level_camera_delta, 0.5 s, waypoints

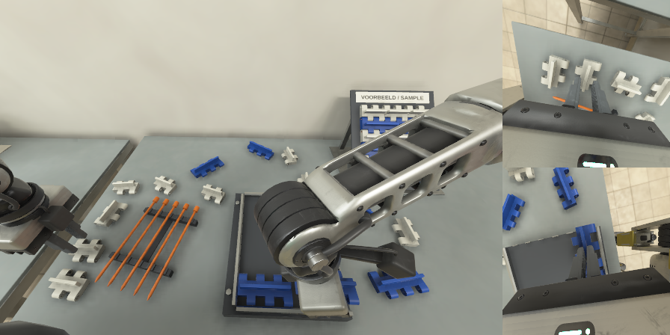R 124 354 90, 41 91 -1, -3 0 -100, 5. L -375 397 177, 0 100 0, 3 0 100, 21. Base. Head 10 45. Camera 452, 0 71 71, 100 0 0

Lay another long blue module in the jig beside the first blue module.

R500506500500500499495 L500506500500500500500 B500500500
